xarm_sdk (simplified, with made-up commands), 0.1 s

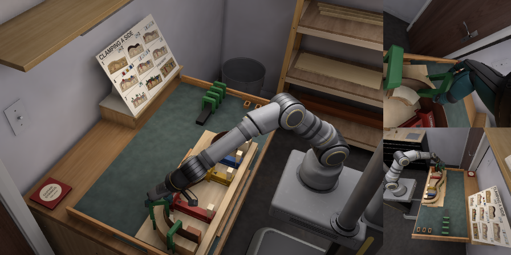R 497 382 148, 12 -16 -98, 82 57 1, 39, tips 13 5 104, 14 75 106, 6 38 53. Base. Camera 125 910 1105, 31 -65 -69, -90 -44 1
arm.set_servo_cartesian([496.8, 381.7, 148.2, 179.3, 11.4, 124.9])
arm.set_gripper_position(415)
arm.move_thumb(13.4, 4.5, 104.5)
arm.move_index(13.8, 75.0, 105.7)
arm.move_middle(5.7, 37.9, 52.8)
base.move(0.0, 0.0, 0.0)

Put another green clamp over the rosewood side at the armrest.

arm.set_servo_cartesian([493.5, 387.1, 142.0, 179.2, 15.5, 124.9])
arm.set_gripper_position(252)
arm.move_thumb(15.6, 33.7, 100.3)
arm.move_index(15.2, 47.1, 102.4)
arm.move_middle(5.7, 37.9, 52.7)
base.move(0.0, -0.1, 0.0)
